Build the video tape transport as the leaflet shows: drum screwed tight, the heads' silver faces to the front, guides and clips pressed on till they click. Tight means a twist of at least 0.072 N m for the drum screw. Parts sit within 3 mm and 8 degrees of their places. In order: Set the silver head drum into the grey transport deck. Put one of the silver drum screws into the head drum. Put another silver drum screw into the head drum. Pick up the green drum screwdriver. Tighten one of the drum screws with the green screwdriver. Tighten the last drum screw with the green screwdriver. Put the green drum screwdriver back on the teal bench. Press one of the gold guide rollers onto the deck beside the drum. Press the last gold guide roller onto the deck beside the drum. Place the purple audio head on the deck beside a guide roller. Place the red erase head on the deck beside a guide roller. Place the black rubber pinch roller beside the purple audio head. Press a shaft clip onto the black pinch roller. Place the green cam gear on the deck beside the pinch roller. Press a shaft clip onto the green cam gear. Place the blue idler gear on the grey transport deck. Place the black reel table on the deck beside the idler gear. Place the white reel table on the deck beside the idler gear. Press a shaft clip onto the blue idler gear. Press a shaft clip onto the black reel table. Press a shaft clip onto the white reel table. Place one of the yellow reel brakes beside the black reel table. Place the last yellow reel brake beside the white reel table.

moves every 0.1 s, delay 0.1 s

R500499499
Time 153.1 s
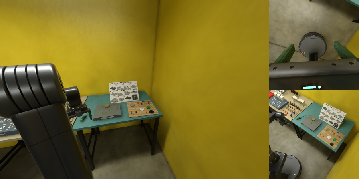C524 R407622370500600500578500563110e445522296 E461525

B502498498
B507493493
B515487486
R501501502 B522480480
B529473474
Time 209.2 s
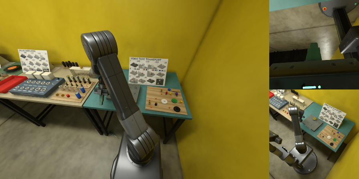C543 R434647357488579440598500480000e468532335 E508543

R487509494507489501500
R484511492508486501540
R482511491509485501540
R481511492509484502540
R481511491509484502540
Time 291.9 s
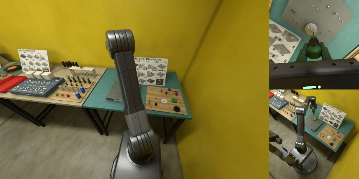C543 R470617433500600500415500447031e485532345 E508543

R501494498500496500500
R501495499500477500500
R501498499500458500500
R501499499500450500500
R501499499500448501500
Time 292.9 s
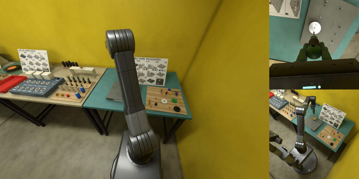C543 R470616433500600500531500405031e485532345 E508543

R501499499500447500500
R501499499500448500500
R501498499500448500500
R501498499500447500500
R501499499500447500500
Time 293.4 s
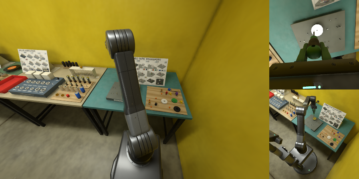C543 R470616433500600500597499475031e485532345 E508543

R501499499500447500500
R500499499500447500500
R500499499500448500500
R500499499500448500500
R501499499500447500500
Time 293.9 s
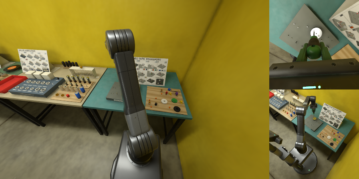C543 R470616433501600500573500569031e485532345 E508543

R501499499500447500500
R501499499500448500500
R500498499500448501500
R500498499500447501500
R501499498500451500500
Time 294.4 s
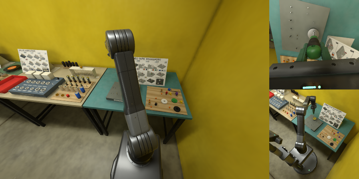C543 R470616433500600500481500598031e485532345 E508543

R501502498501470500500
R501504499501489500500
R501504499500498500500
R501503499500504500500
R501502499500523500500
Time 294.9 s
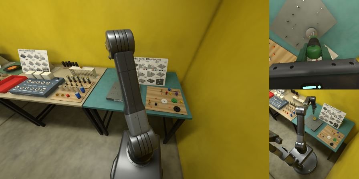C543 R470617433500600500438500578031e485532345 E508543

R501501499500542500500
R501501499500551500500
R501501499500553500500
R501501499500554500500
R501501498500554500500
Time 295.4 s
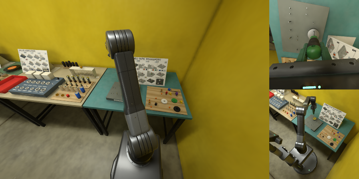C543 R470617433500600500506500600031e485532346 E508543

R501501498500554500500
R501501498500554500500
R501501498500553500500
R501501498500553500500
R501501498500554500500
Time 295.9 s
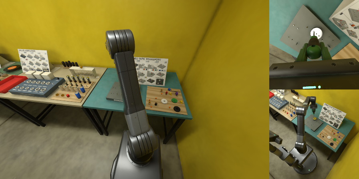C543 R470617433500600500587500548031e485532346 E508543

R501501498500554500500
R501501498500554500500
R501501498500553500500
R501501498500553500500
R501501498500554500500
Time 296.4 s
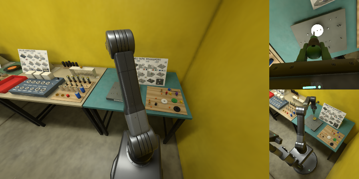C543 R470617433500600500588500452031e485532346 E508543

R500501498500554500500
R500501498500554500500
R500501499500554500500
R501501499500553500500
R501501499500553500500
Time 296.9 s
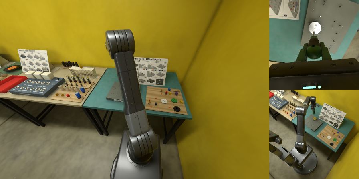C543 R470618433500600500506500400031e485532346 E508543

R501501498500554500500
R500501498500554500500
R500501498500550500500
R500501498500531500500
R501501498500511500500
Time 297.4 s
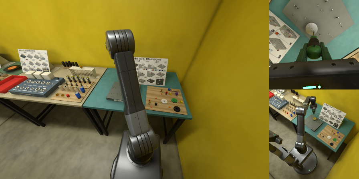C543 R470618433500600500420500440031e485532346 E508543

hold
R501501499500501500500
hold
hold
R500499498
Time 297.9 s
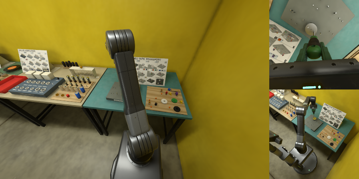C543 R470618433500600500415500448031e485532346 E508543

R500497498
R501495499
R501494499500496500500
R501496498500478500500
R501498498500458500500
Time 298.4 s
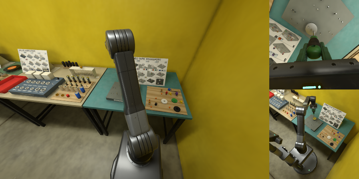C543 R470616433500600500419500442031e485532345 E508543

R501498499500449500500
R501499499500448501500
R501499499500448501500
R502499499500447500500
R501499499500447500500
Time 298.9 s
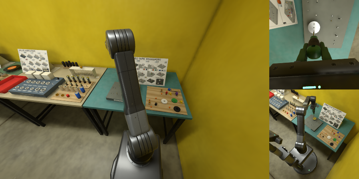C543 R470616433500600500501500400031e485532345 E508543

R501499499500448500500
R501499499500448500500
R501499499500447500500
R501499499500447500500
R501499499500447500500
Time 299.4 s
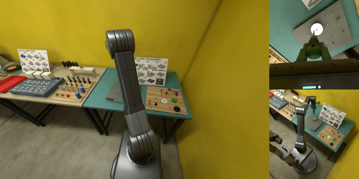C543 R470616433500600500590500456031e485532345 E508543

R501498499500447500500
R501498499500448500500
R501499499500448500500
R501499499500447500500
R501499499500447500500
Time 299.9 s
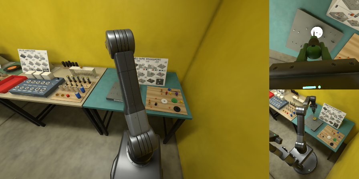C543 R470616433500600500590500544031e485532345 E508543

R501499499500447500500
R500499499500448500500
R500499499500448500500
R500498499500447501500
R501498499500447501500
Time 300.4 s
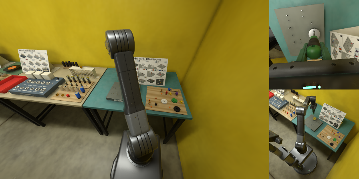C543 R470616433501600500511500599031e485532345 E508543

R501499499501447500500
R501500498501451500500
R500501498500470500500
R501503499500490500500
R501504499
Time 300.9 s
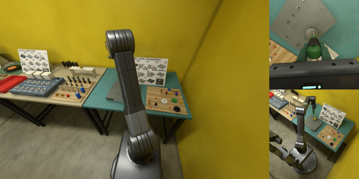C543 R470617433500600500438500579031e485532345 E508543

R501503499500504500500
R501502499500522500500
R501502499500542500500
R501501499500551500500
R501501498500553500500
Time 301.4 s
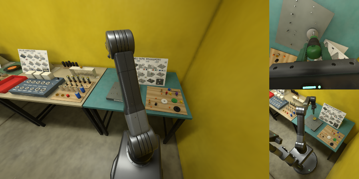C543 R470618433500600500476500597031e485532346 E508543

R501501498500554500500
R501501498500554500500
R501501498500553500500
R501501498500553500500
R501501498500554500500
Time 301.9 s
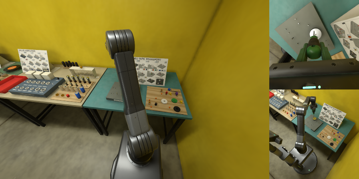C543 R470618433500600500569500572031e485532346 E508543

R501501498500554500500
R501501498500553500500
R501501498500553500500
R501501498500554500500
R501501498500554500500
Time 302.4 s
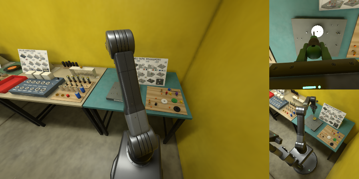C543 R470618433500600500598500480031e485532346 E508543

R501501498500553500500
R501501498500553500500
R500501498500554500500
R500501498500554500500
R500501499500553500500
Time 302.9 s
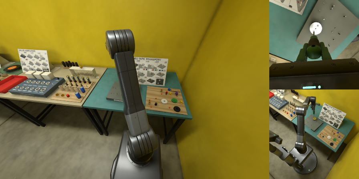C543 R470618433500600500535500406031e485532346 E508543

R501501499500553500500
R501501499500554500500
R500501498500554500500
R500501498500553500500
R500501498500550500500
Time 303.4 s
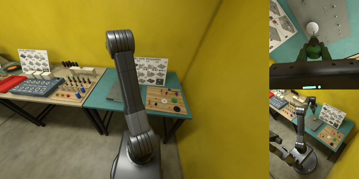C543 R470618433500600500440500420031e485532346 E508543

R501501499500531500500
R501501499500511500500
hold
hold
R500499498
R500497498
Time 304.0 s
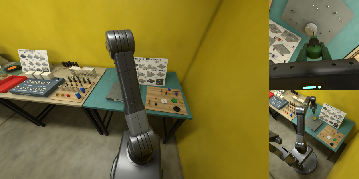C543 R470618433500600500415500448031e485532346 E508543

R501495498
R501494499500497500500
R501496499500478500500
R501498499500458500500
R501498498500449501500
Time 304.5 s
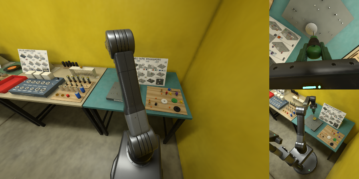C543 R470616433500600500423500436031e485532345 E508543

R501499498500447501500
R501499498500447500500
R501499499500448500500
R501499499500448500500
R502499499500447500500
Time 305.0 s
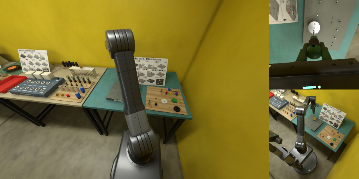C543 R470616433500600500511500401031e485532345 E508543

R502499499500447500500
R502499499500448500500
R501499499500448500500
R501499499500447500500
R501499499500447500500
